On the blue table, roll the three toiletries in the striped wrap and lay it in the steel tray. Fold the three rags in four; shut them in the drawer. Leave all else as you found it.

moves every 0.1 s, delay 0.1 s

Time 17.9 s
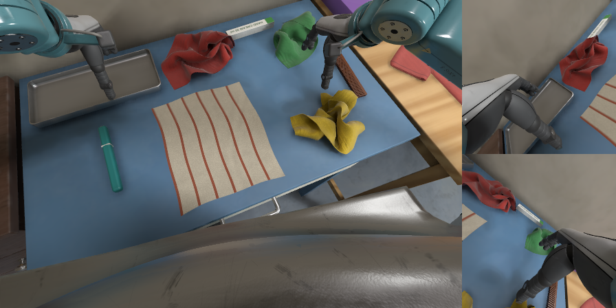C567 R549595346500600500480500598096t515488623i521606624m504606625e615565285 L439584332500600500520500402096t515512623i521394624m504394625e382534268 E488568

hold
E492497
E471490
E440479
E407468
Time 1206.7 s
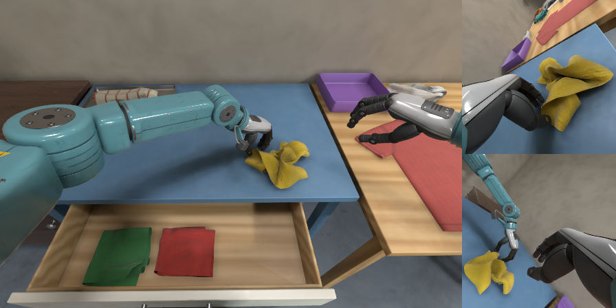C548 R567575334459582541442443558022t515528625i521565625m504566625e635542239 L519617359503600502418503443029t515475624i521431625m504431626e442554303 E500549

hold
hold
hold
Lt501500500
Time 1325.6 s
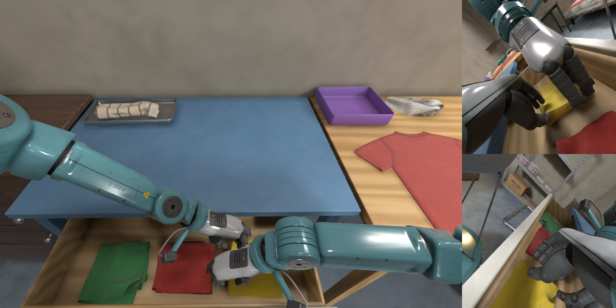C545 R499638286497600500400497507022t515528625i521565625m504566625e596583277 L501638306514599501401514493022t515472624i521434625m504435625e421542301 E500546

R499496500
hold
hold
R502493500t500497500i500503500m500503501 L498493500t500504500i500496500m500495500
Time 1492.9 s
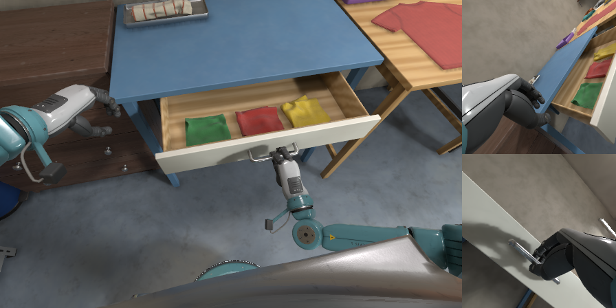C560 R532638327483550585490414549003t516537623i525554625m505555625e602595258 L436589323512593535471537412022t515472624i521434625m504435625e371558233 E488560

Rt503528487
Ri496480490
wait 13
R500497498
R499497501
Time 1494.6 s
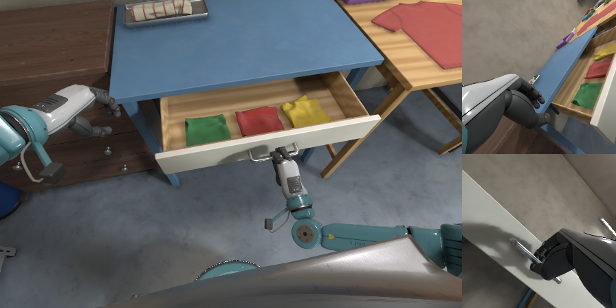C560 R532638327483550585490414550000t515538623i521553625m505554624e602595258 L436590323512593535471537412022t515472624i521434625m504435625e371558233 E488560

R498497506
R497497512
R497496516
R497495518t504526487i499486493m500497499
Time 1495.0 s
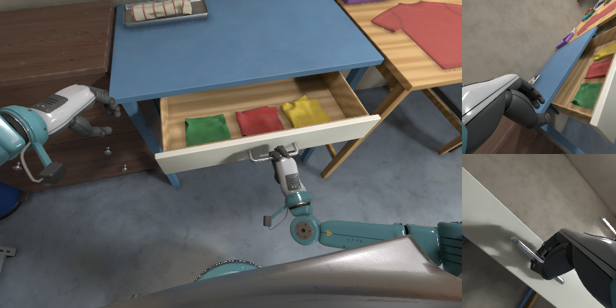C560 R531639330483551584490414550000t515540622i521547622m505547621e600596260 L436589323512593535471537412022t515472624i521434625m504435625e371558233 E488560

R496494521
R500500500500500500500
hold
Rm500497499
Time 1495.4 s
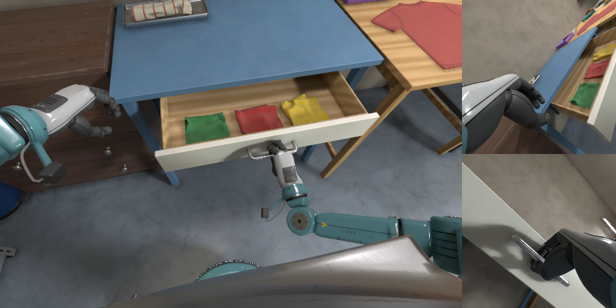C560 R531639334483550585490413549000t514540622i520547623m505546621e599596261 L436589323512593535471537412022t515472624i521434625m504435625e371558233 E488560

Rt505526488i499485492
Rt505525488i499486493
Ri499486493
R499499502t503517493i499491496m500499500
R498499506t502509496i500496498m499501501
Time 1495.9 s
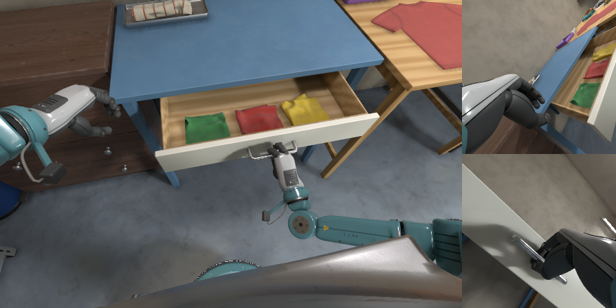C560 R531639333483551584490414550000t514541622i521547623m505547622e599596261 L436589323512593535471537412022t515472624i521434625m504435625e371558233 E488560

R498499512t501501499i500501500m499504502
R497499517t500497500i500504501m499505502
R497499520t501505499i500500501m500503502
R496500523t503518493i499493497m500500501
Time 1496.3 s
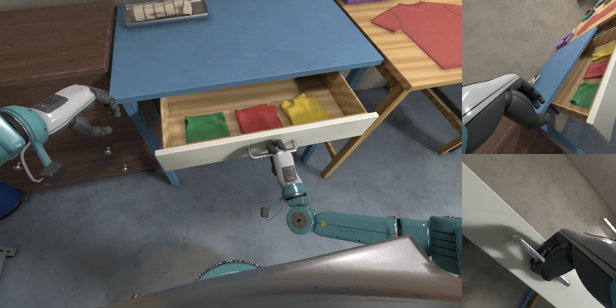C560 R530639336483551585490414549000t514538622i521547623m504546622e598597263 L436589323512593535471537412022t515472624i521434625m504435625e371558234 E488560

R496500524t504529487i499486493m500497499
R496500523m500497498
R496500523i499486492
R497500524t506527487
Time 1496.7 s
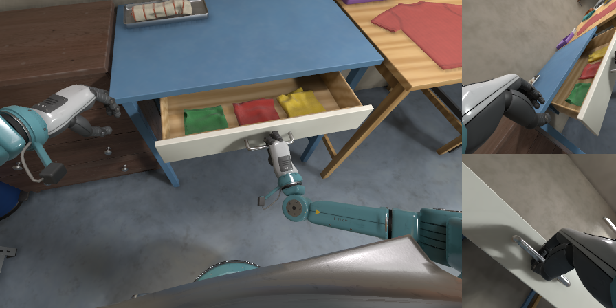C560 R528639344483551585490414549000t512540622i519546623m504545622e595597266 L436589323512593535471537412022t515472624i521434625m504435625e371558234 E488560

R497500524
R497499524m501497499
R497499524t506527488
R496499524
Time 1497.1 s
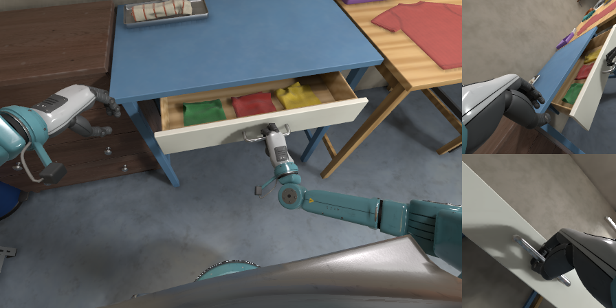C560 R527640352483550585490414549000t513540622i520546623m504545621e591598270 L436589323512593535471537412022t515472624i521434625m504435625e371558234 E488560

R496499523t506528487i499486492
R496499523i499485492
R496499523
R496499523
